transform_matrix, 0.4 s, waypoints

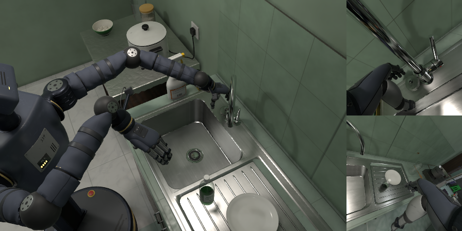R 520 83 551, 0 0 -100, 100 0 0, 96, tips 15 -12 123, 21 106 124, 4 106 125, -13 107 122, -28 104 102. L 631 603 250, 0 -1 -100, -72 -70 1, 76, tips 15 -1 124, 21 -93 125, 4 -93 126, -13 -93 121, -27 -94 107. Camera 838 -392 1390, -28 58 -77, 94 33 -9
right matrix: 0.001 1.000 0.000 0.520 1.000 -0.001 0.000 0.083 0.000 0.000 -1.000 0.551; gripper: 0.096; thumb: 0.015 -0.012 0.123; index: 0.021 0.106 0.124; middle: 0.004 0.106 0.125; ring: -0.013 0.107 0.122; little: -0.028 0.104 0.102
left matrix: 0.696 -0.718 -0.004 0.631 -0.718 -0.696 -0.014 0.603 0.007 0.013 -1.000 0.250; gripper: 0.076; thumb: 0.015 -0.001 0.124; index: 0.021 -0.093 0.125; middle: 0.004 -0.093 0.126; ring: -0.013 -0.093 0.121; little: -0.027 -0.094 0.107

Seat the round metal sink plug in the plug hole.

right matrix: 0.001 1.000 -0.001 0.520 1.000 -0.001 0.000 0.083 0.000 -0.001 -1.000 0.551
left matrix: 0.698 -0.716 0.003 0.654 -0.716 -0.698 -0.009 0.625 0.009 0.005 -1.000 0.239; thumb: 0.015 -0.002 0.124; index: 0.021 -0.093 0.126; middle: 0.004 -0.093 0.125
